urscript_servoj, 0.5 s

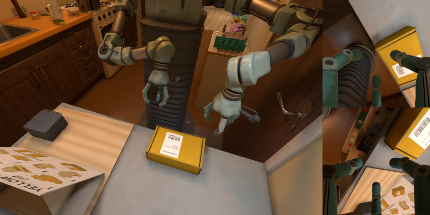R joints 49 8 -78 113 82 -141 140, 422 32 148, 41 -1 -91, 91 1 41, 57, tips 0 -37 146, 31 18 147, -32 18 147. L joints 83 51 -97 95 -124 93 18, 511 312 193, 0 0 -100, 100 1 0, 59, tips 0 38 147, 33 -19 147, -32 -19 147. Torso joints 485. Base. Camera 919 205 649, -67 -19 -72, -31 95 3
servoj([0.8484, 0.1383, -1.3598, 1.9806, 1.4226, -2.4567, 2.4428]) # right
rq_move(153) # right
set_thumb([0.000, -0.037, 0.146]) # right
set_index([0.031, 0.018, 0.147]) # right
set_middle([-0.032, 0.018, 0.147]) # right
servoj([1.4461, 0.8847, -1.6966, 1.6520, -2.1574, 1.6165, 0.3095]) # left
rq_move(149) # left
set_thumb([0.000, 0.038, 0.147]) # left
set_index([0.033, -0.019, 0.147]) # left
set_middle([-0.032, -0.019, 0.147]) # left
set_torso([0.485])
set_base([0.000, 0.000, 0.0000])

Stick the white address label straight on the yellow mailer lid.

halt
